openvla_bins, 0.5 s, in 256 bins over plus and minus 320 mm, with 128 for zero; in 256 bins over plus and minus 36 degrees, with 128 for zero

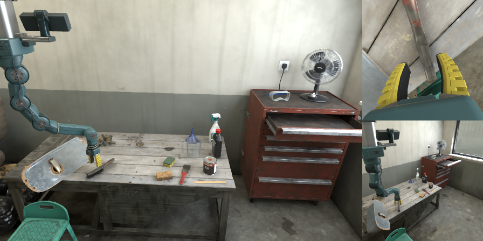R -601 303 1674, -2 91 41, 82 25 -51, 58. Base. Camera 1059, 1 -91 -41

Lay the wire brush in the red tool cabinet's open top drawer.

131 147 137 128 129 129 159 128 128 128
